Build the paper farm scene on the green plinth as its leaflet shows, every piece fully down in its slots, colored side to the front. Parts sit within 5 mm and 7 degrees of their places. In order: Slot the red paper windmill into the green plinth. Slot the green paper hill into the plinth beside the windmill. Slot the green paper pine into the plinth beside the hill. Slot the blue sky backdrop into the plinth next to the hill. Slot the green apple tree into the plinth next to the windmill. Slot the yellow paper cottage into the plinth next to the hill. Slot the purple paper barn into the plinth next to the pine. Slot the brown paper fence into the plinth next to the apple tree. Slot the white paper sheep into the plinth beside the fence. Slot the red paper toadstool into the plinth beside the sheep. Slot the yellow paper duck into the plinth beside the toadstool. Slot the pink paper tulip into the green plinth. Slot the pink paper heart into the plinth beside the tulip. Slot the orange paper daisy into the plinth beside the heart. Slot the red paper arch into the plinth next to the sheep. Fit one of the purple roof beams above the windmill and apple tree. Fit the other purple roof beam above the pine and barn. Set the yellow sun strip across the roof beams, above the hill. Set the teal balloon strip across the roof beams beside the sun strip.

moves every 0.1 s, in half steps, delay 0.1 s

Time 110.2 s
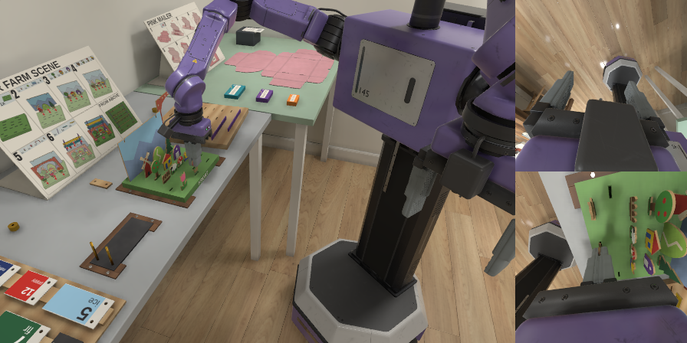C536 R457635443500600500406500534003e485545514 L555574320500600500445500584094e588501395

R500522500
R500524500
R500524500
hold
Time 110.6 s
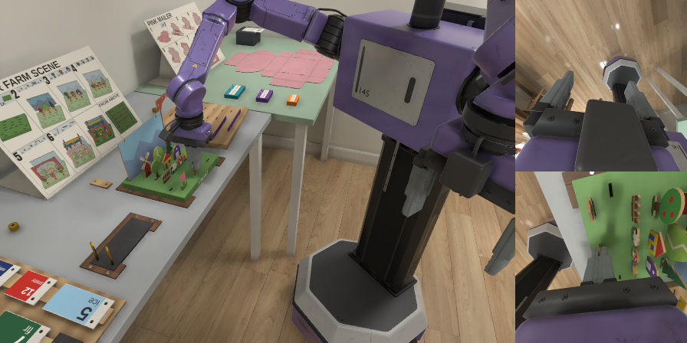C536 R457638444500600500406500534003e485546514 L555574320500600500445500584094e588501395

R498510499
hold
hold
hold
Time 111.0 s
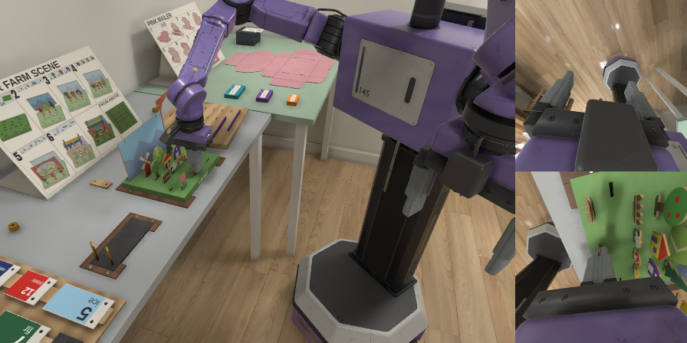C536 R457640444500600500406500534003e484547513 L555574320500600500445500584094e588501395

hold
R498504499500498500514
hold
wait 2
R503490499
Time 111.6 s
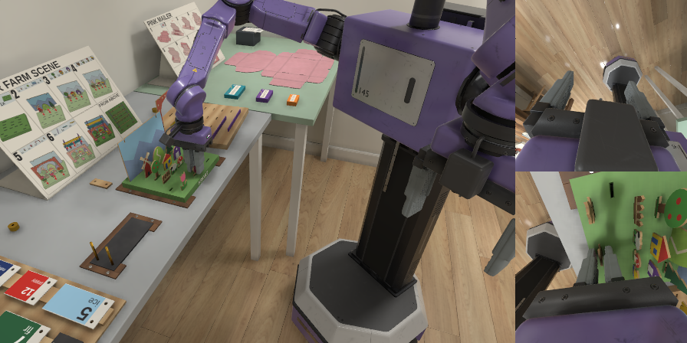C536 R457640443500600500406500533017e484547513 L555574320500600500445500584094e588501395

R503474499
R498454511
R494434529
R488434563500498500500
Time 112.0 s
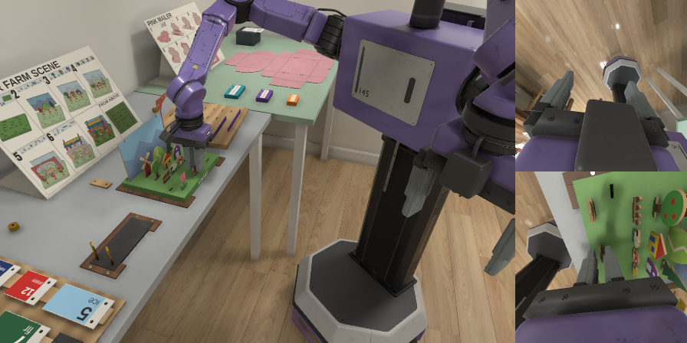C536 R457636444500600500405500533017e485545516 L555574320500600500445500584094e588501395

R484446600500494500500
R480468630500492500500
R477484647501492498500
R474492650501492498500
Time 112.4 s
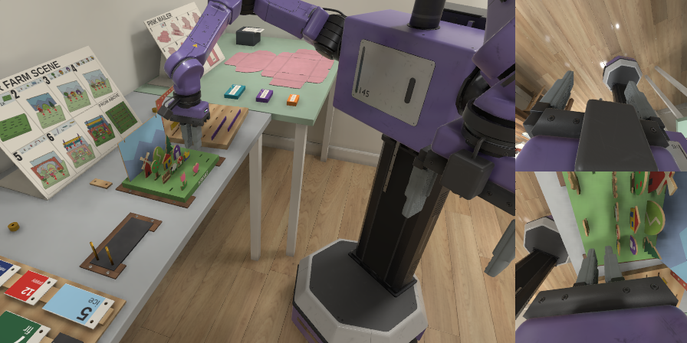C536 R454627460499600499405500530017e492544533 L555574320500600500445500584094e588501395

R474494650503492499500
R477496643503490499500
R480500630503492499500e557584588
R484508605503494499500e545588565
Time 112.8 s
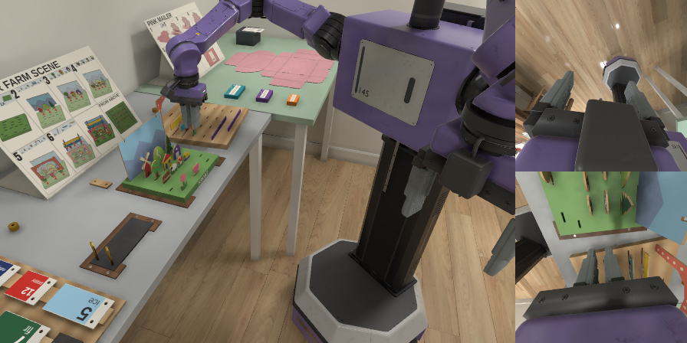C536 R450626485500600499403500525017e502554551 L555574320500600500445500584094e588501395

R489518573
R493518543
R498512520
hold
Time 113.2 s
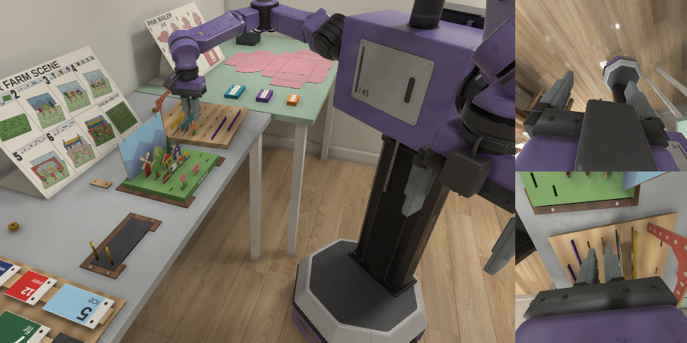C536 R448628496500600500403500523017e506563556 L555574320500600500445500584094e588501395

R501502503
R499502502500500500500
hold
R500500500
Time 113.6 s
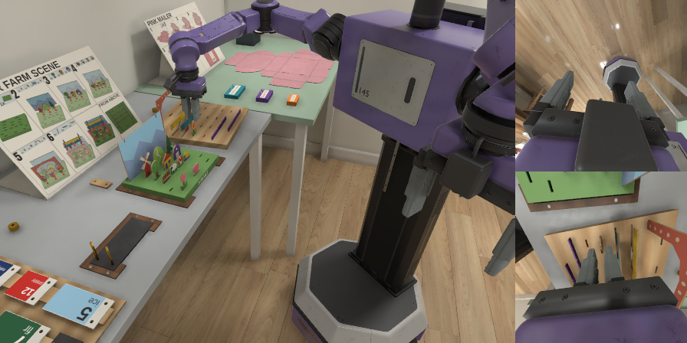C536 R448628497500600500403500523017e506564557 L555574320500600500445500584094e588501395

R500502500
R500522500
R500544500
R500548500
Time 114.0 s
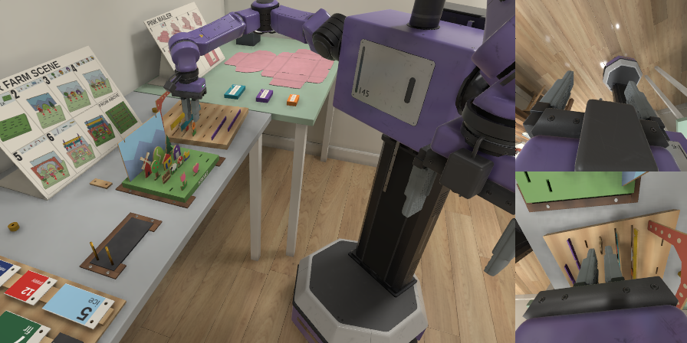C536 R448630497500600500403500523017e506564557 L555574320500600500445500584094e588501395

R498538499
hold
R500508500499500502484
hold
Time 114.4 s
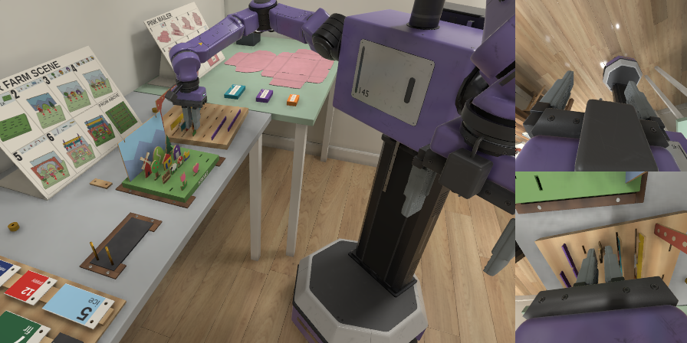C536 R447636497500600500403500523017e505563555 L555574320500600500445500584094e588501395

hold
R500500500
R500498500
R500484500
R500468496
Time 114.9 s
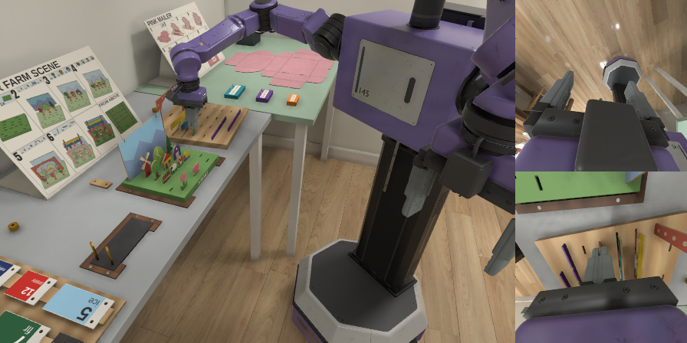C536 R447636497500600500403500523003e505563556 L555574320500600500445500584094e588501395

R507450481
R517444456501502498500
R533454419501506498500
R546472390501510498500
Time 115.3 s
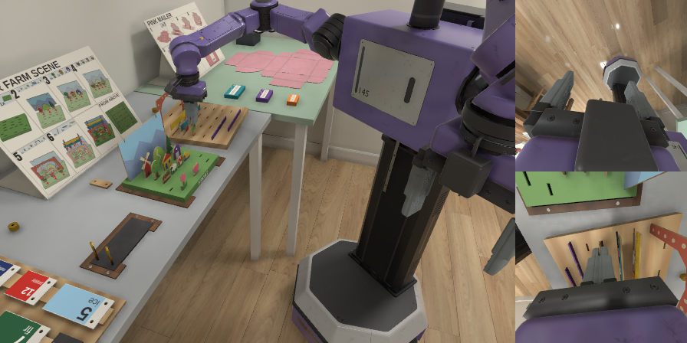C536 R449628493500600500403500524003e504559554 L555574320500600500445500584094e588501395

R554490369500512500500
R558498362498512499500
R554504369497510501500
R548508386497508501500
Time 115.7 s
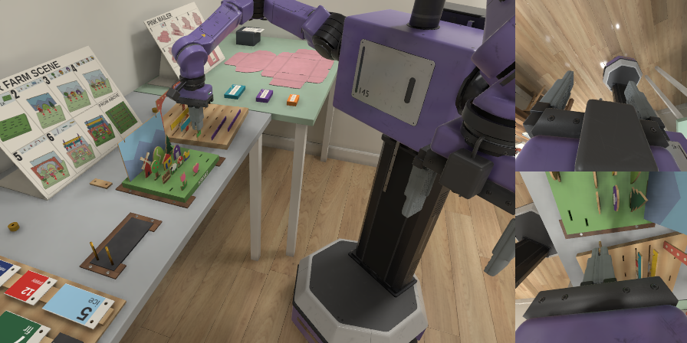C536 R456626475500600501404499529003e497549545 L555574320500600500445500584094e588501395

R533520422
R519528458498504499500
R508526484498502499500
hold
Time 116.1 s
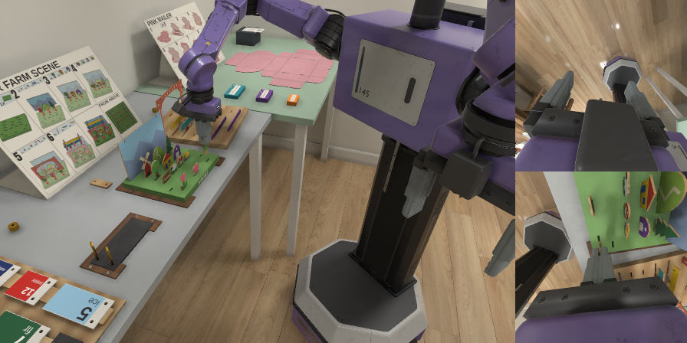C536 R463629460500600501406499533003e491545533 L555574320500600500445500584094e588501395

hold
R500500500
hold
hold
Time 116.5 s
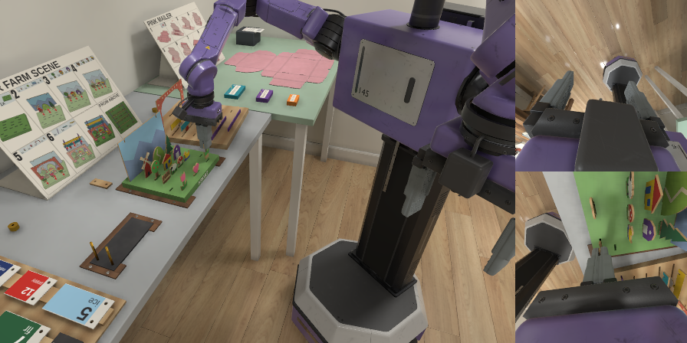C536 R463631460500600500406500533003e491546533 L555574320500600500445500584094e588501395

R500506500
R500514500
R500520500
R500524500
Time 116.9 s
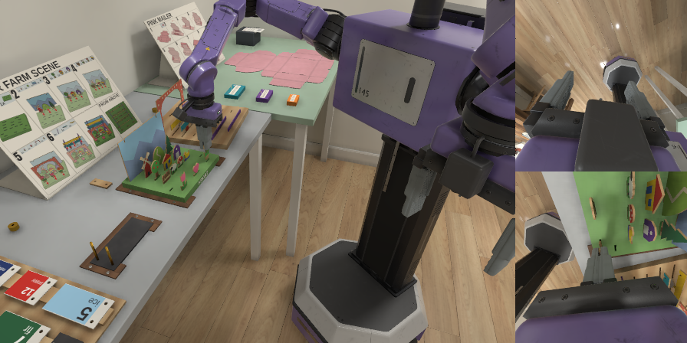C536 R463632460500600500406500533003e491546532 L555574320500600500445500584094e588501395

R500524500
R500524500
hold
hold
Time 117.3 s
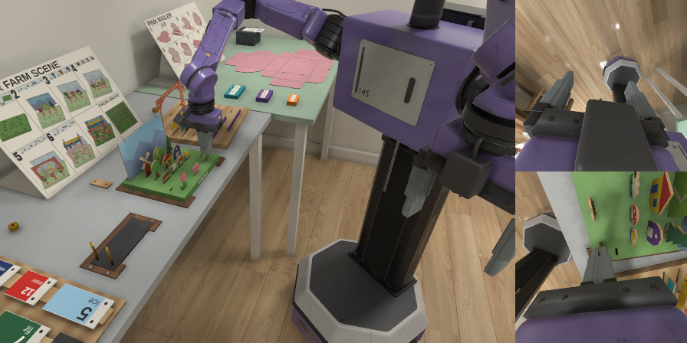C536 R463636460500600500406500533003e490547531 L555574320500600500445500584094e588501395

hold
hold
R500504500498500499514
hold
hold
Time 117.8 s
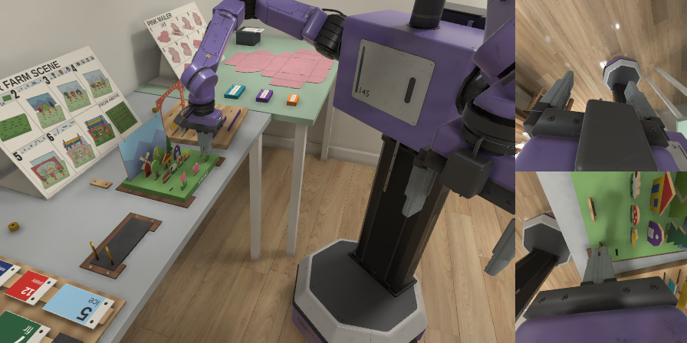C536 R463636460500600500406500533017e490548532 L555574320500600500445500584094e588501395

hold
R500494500
R500480500
R499458502
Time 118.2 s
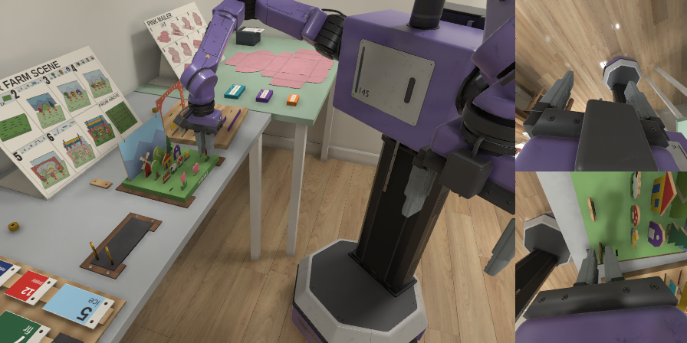C536 R463636460500600499406500533017e490548532 L555574320500600500445500584094e588501395

R496424507
R489400519
R468402553502498501500
R447420592503496499500
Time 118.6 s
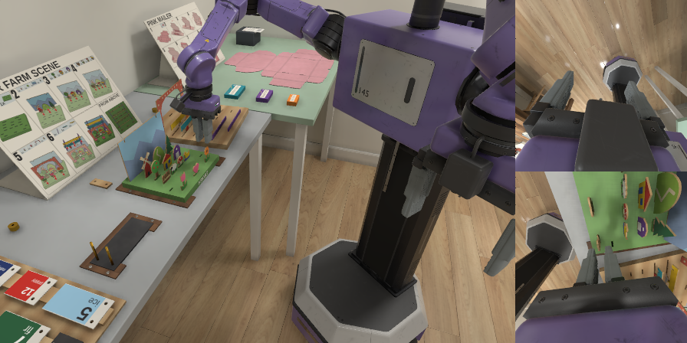C536 R461622462500600499406500533017e494544537 L555574320500600500445500584094e588501395

R427446624503494499500
R417462637501492498504
R416474643501492498500
R416476643501492498500
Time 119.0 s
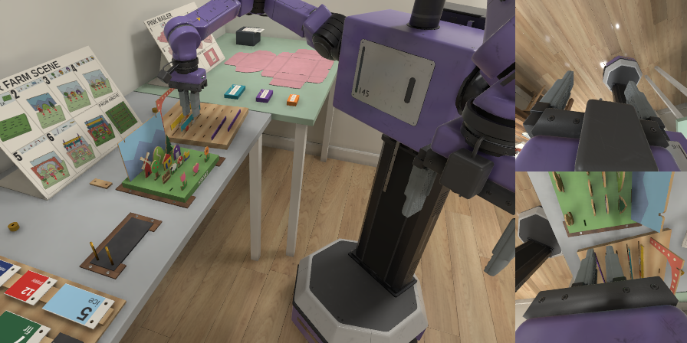C536 R450614481500600499405500530021e499547546 L555574320500600500445500584094e588501395

R416476643502492501500e522544537
R417476641502492501500e515536525
R421480635502492501500e508524514
R428484623503494499500
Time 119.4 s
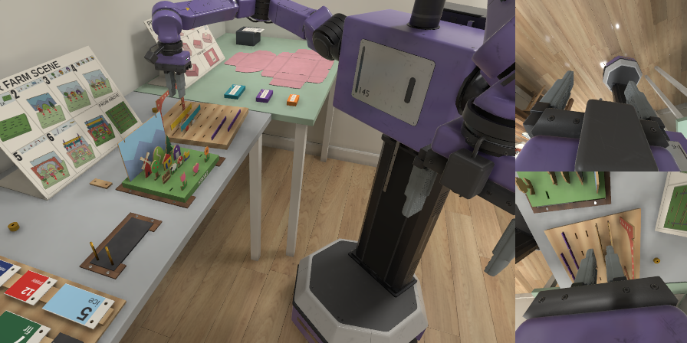C536 R434609506500600499403500525021e504555554 L555574320500600500445500584094e588501395

R446496593
R464506563
R480510533
hold
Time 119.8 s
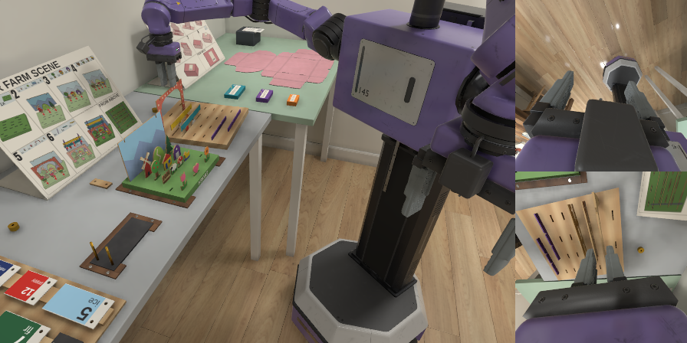C536 R427609519501600499403501523021e503555553 L555574320500600500445500584094e588501395

R497502505
hold
hold
hold
R502522501
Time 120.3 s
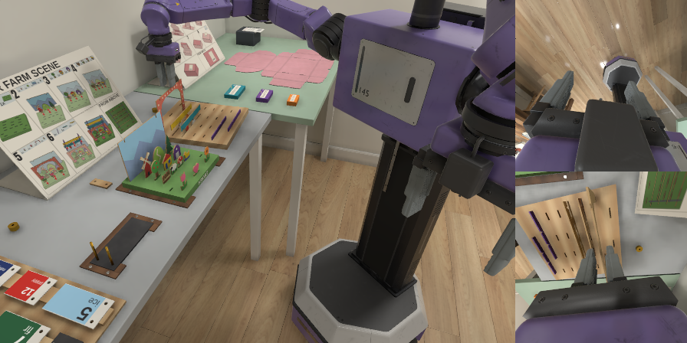C536 R426610520500600500403500523021e503555553 L555574320500600500445500584094e588501395

R502542501
R502548501
R500538500
R500520500499500502500
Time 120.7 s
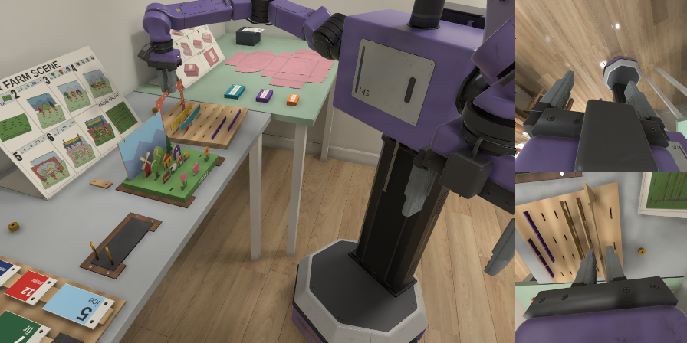C536 R426616520500600500403500523021e503556553 L555574320500600500445500584094e588501395

R503508499499500502480
hold
hold
R500500500
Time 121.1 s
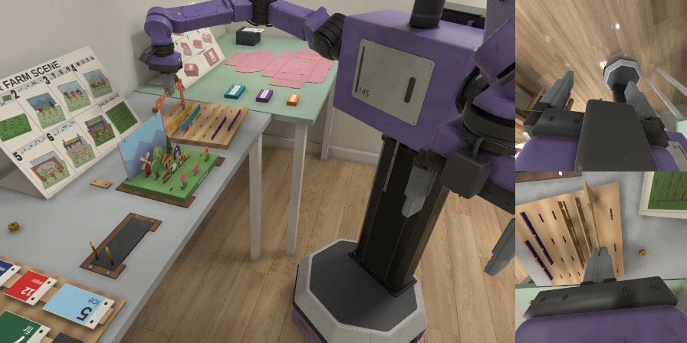C536 R427617520500600500403500523002e504557554 L555574320500600500445500584094e588501395

R500496500
R500480500
R500456500
R499418497
R501384494
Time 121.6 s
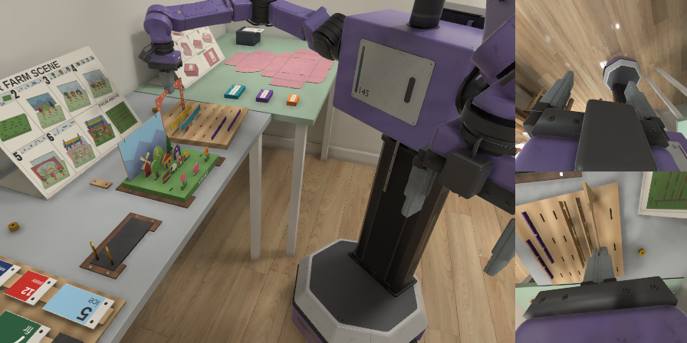C536 R427613520499600500403500523002e504556554 L555574320500600500445500584094e588501395

R507358481501502498500e494452482
R513350463501504498500
R524362430501506498500
R533388399
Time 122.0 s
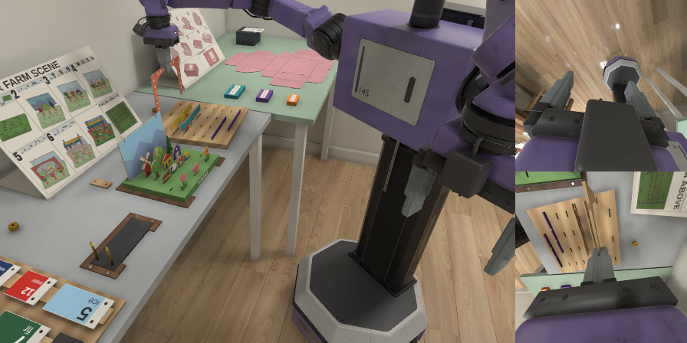C536 R428591516500600500403500525002e503547550 L555574320500600500445500584094e588501395

R542436369500506500500
R548482351
R548526347500506500500
R548552347498506499500
